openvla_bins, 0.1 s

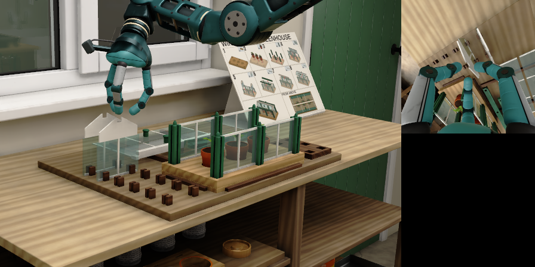R -170 -59 1401, -15 98 13, 22 -9 97, 28, tips 0 -22 153, 19 11 153, -20 11 153. Base. Camera 1380, 3 -97 -25

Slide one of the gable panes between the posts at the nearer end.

128 131 128 129 128 129 48 128 128 128 128 128 128 128 128 128 128 128 128
